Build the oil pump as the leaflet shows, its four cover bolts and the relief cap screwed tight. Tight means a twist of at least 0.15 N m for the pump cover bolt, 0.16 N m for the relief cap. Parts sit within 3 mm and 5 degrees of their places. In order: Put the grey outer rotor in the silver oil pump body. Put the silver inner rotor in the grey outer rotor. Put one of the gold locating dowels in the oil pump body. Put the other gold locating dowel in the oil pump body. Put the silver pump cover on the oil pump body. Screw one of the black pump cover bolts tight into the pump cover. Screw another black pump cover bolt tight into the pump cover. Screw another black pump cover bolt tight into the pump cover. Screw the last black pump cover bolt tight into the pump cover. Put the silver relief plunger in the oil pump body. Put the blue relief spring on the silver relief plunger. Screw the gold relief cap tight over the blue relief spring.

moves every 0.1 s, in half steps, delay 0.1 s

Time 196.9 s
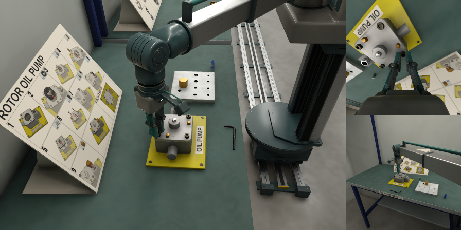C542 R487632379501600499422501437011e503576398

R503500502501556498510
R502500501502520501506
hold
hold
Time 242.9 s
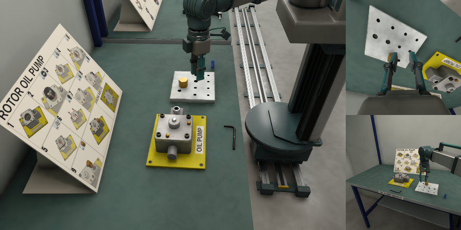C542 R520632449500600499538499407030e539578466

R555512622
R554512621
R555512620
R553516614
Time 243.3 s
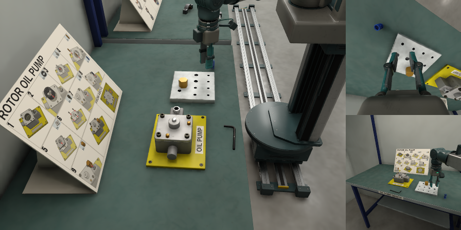C542 R529634469500600499538499407030e549580485

R548520604
R536522577
R521524549
R509518523
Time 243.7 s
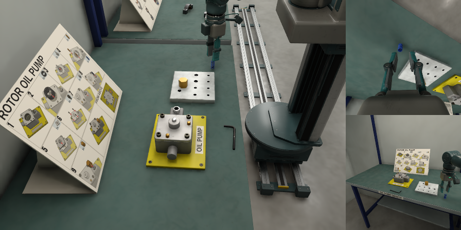C542 R536638484500600499538499407030e556583499

hold
hold
hold
hold
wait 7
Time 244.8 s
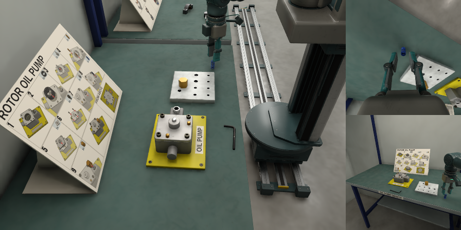C542 R536639485500600500538500407030e557584499

R498506499
R497514498
R497520498
R498522499
R500518500
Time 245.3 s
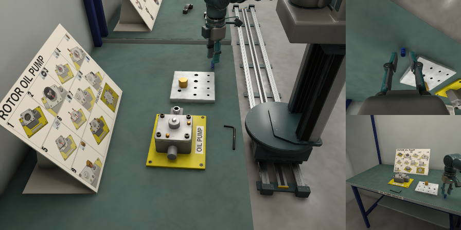C542 R536642485500600500538500407030e556586499

R500512500
hold
R500502500
R500502500500500500470
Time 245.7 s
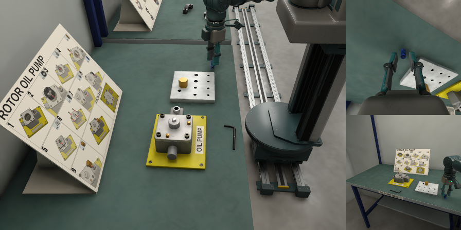C542 R536643485500600500538500407030e556587499

hold
R500500500
hold
hold
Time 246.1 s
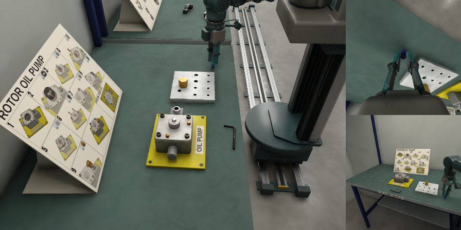C542 R536643485500600500538500407013e556587499

hold
hold
hold
R499486497
R496472491
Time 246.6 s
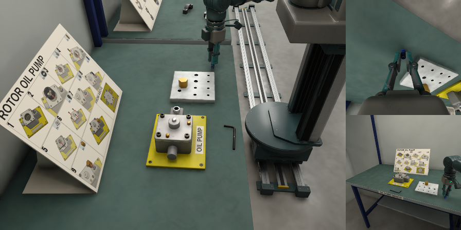C542 R536643485500600500538500407012e556587499

R484456466
R469448436
R455452406
R448460387
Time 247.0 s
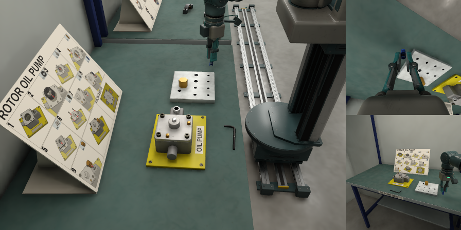C542 R532635476500600500538500407012e552580491

R445470378
R443474372500500500500
R443476372
R443476372
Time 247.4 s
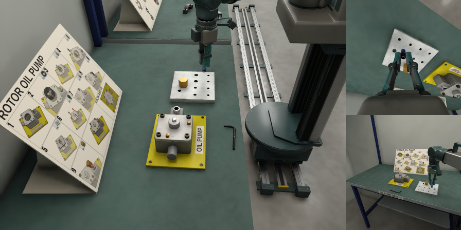C542 R523631456500600501538500407012e542576472

R442476374
R442476374
R442476374
R443476372
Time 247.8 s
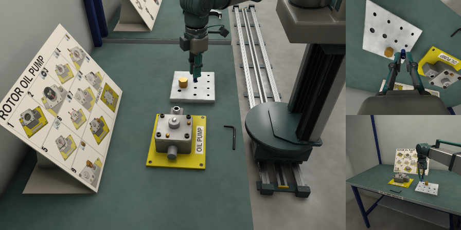C542 R514627435500600501538500407012e531572452

R442476374
R444478375
R449482385
R456490401
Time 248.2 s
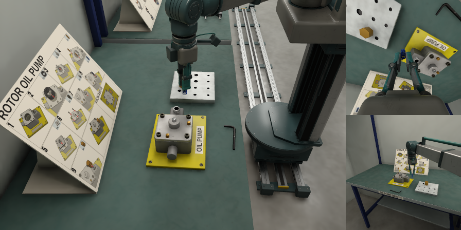C542 R504623414500600501538500407012e521569432

R468502428
R479512454
R489514479
hold
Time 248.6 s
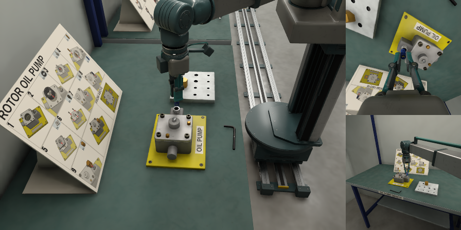C542 R500624404500600500538500407012e517570422

hold
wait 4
R500502500
R499504497498500499500
R499510497
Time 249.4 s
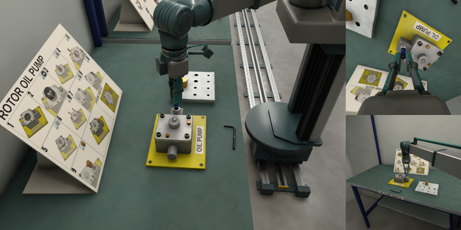C542 R500624404500600500538500407012e517570422

R500516500
R500514500
hold
R500504500
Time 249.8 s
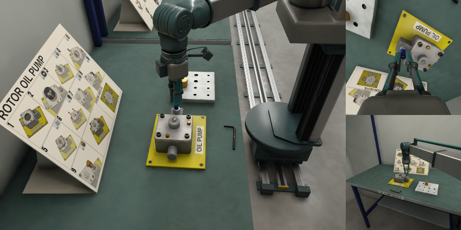C542 R500626404501600499538499407012e516572422

hold
hold
R500510500
R500518500
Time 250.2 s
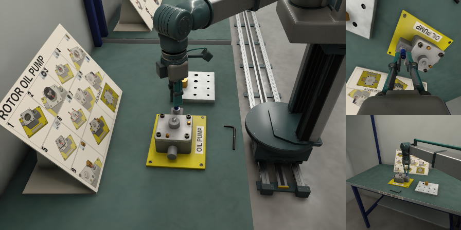C542 R500627404501600499538499407012e517572423

R500528500
R500528500
R500522500
R500516500
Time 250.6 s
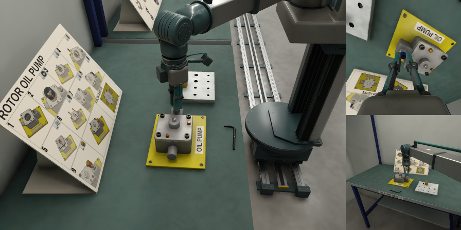C542 R500631404501600500538499407012e517576423

hold
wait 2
R500502500500500500510
hold
hold
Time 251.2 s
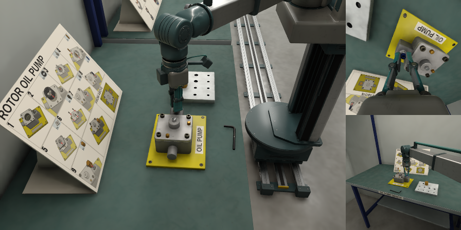C542 R500632404500600499538499407012e517577423

hold
hold
hold
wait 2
R500488500
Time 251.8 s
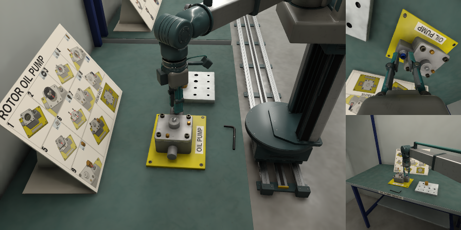C542 R500632404500600499538499407023e517577423

R501476506502494501500
R504466531502466501500
R507466561502434501500
R511480592500402500500
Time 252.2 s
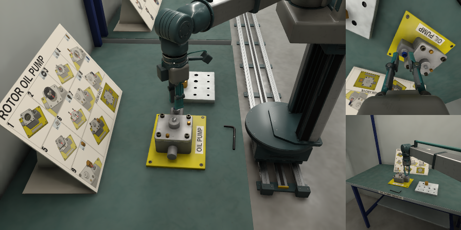C542 R500628408500600500551500414023e517573426

R513496607500384500523
R516514614500374500500
R515520616500370500500
R516524617500368500500
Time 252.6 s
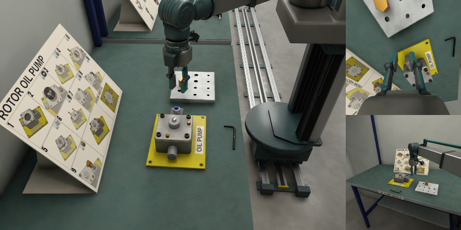C542 R502628426500600500594500465039e521574443

R516524617502370501500
R515528611502374501500
R513530603502384501500
R510530577501412498500
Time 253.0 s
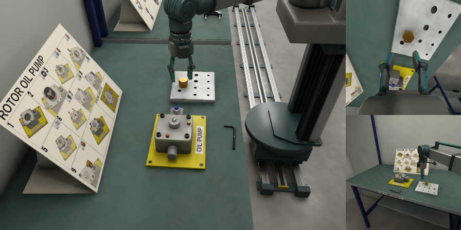C542 R505633445500600500593500536046e524578461

R507528549500444500500
R502520523
R502512508500490500500
hold
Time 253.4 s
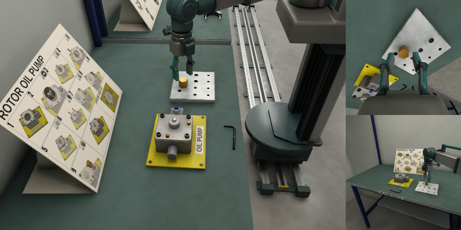C542 R506637451500600500582500558046e525581467

hold
R500500500
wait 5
R500508496
R503518492500502500500
R503526492
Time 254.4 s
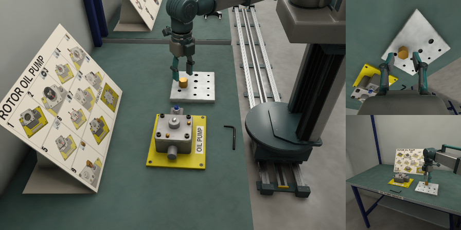C542 R506637451500600500582500558046e525582466

R502528497
R501522498
R500516500
hold
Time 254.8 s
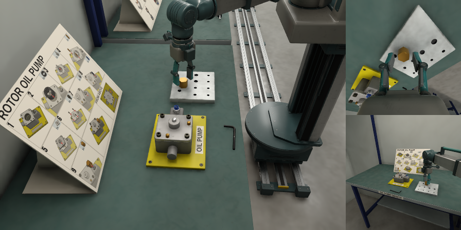C542 R506641450500600500582500557046e525586466

R500504500
hold
R500500500500500500460
R500500500500500500460
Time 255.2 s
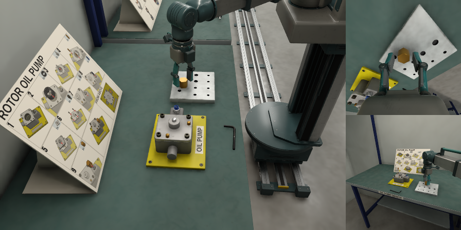C542 R506642450500600500582500557046e525586466

R500500500500500500460
R500500500500500500460
hold
hold
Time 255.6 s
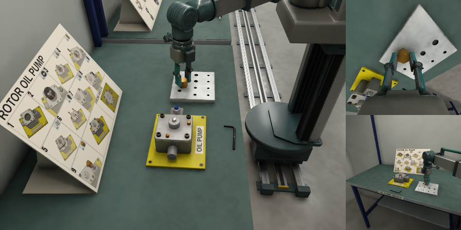C542 R506642450500600500582500557028e525586466

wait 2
R499488497500498500500
R499476490500494500500
R497460467500474500500
R493450439500454500500
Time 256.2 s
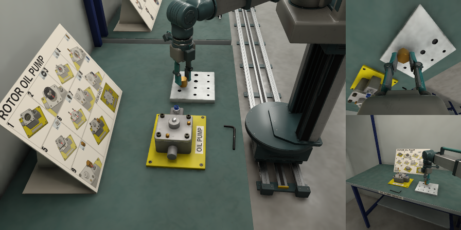C542 R506639449500600500580500560028e525583464

R488446410500432500500
R483446392500418500500
R482450382500410500500
R483450381500408500500
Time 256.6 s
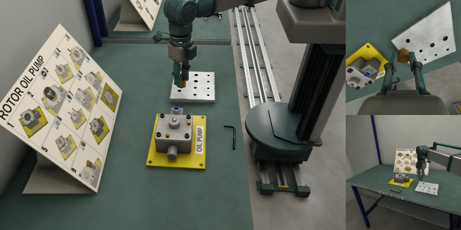C542 R504631433500600500547500588028e522576449

R484452379500408500500
R483458381500408500500
R485470389500416500500
R487484404500426500500
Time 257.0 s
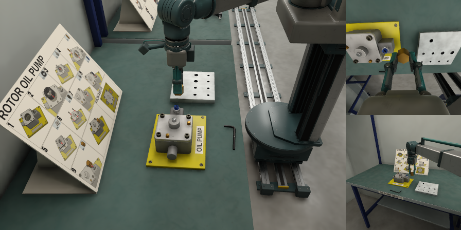C542 R501624413500600501497499600028e518569430

R491502435498448499500
R495516464498470499500
R497518486
hold
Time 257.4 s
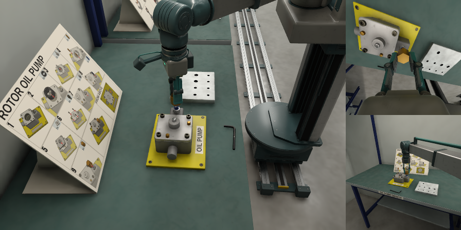C542 R500625404500600501474500597028e517570422

R501504498
hold
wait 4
R499502502499500502500
R501504503497500501500
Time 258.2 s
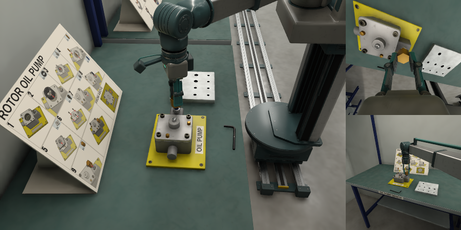C542 R500625404500600500474500597028e517571422

R501506503
R502506501
R500508500
R500512500
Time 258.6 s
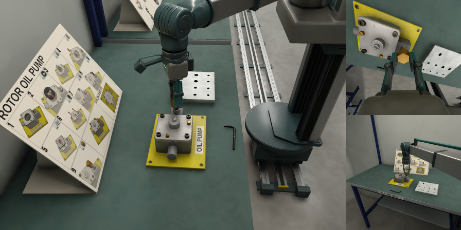C542 R500626404500600499474501597028e517572423

R500516500
R500518500
R500518500
R500516500
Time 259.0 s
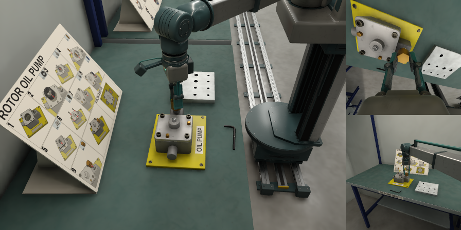C542 R500629404500600499474501597028e517575423

hold
R500506500
hold
hold
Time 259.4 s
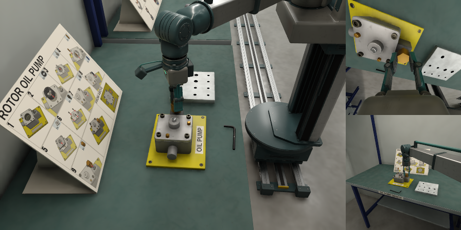C542 R500631404500600499474501597028e517576423

R498502499500548500500
R498502499500596500500
R498502499500636500500
R498502499500650500500
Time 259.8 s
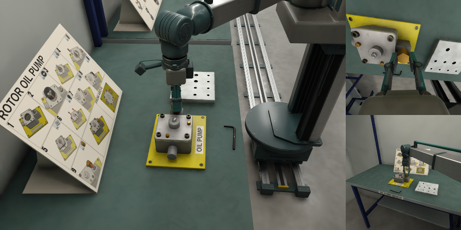C542 R500631404500600499515501599028e517576423

R498502499501652498500
R498502499499654497500
R500502500499654497500
R499502502499654497500
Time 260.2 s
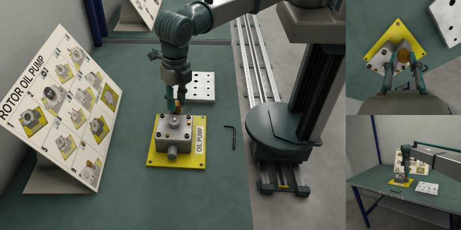C542 R500631404500600499585500553028e517576423

R500502500501654498500
R500502500501654498500
R500502500501654498500
R500502500499652497500
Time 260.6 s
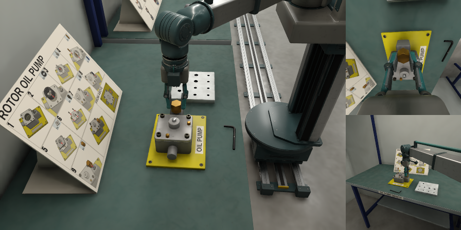C542 R500631404500600499595500468028e517576423

R500502500499652497500
R500502500499654497500
R500502500499654497500
R501502498499654497500
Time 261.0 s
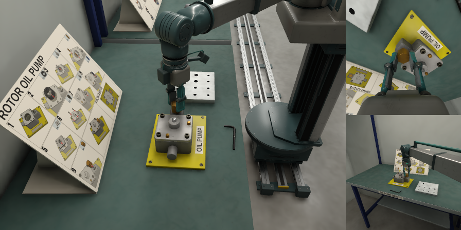C542 R500631404500600500537500407028e517576423

R501500498499654497500
R501500498498654499500
R501500498498654499500
R501500498498652499500
